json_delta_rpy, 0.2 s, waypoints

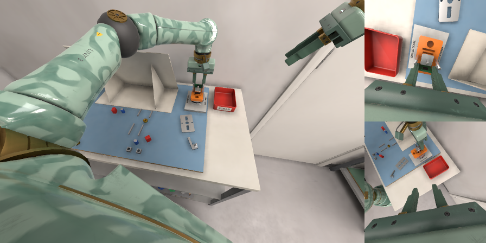R 632 -54 302, -1 50 -87, 100 1 0, 36. L 632 224 108, -1 0 -100, -35 94 0, 31. Base. Head 30 52. Camera 152 38 467, 53 31 -79, 50 -86 0

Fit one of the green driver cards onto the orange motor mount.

{"right": {"position": {"x": -0.1, "y": 0.1, "z": 0.1}}, "left": {"position": {"x": -0.2, "y": -0.5, "z": -3.7}, "grip": 0.19}, "base": {"forward": 0.0, "left": -0.2, "turn_left": 0.0}}
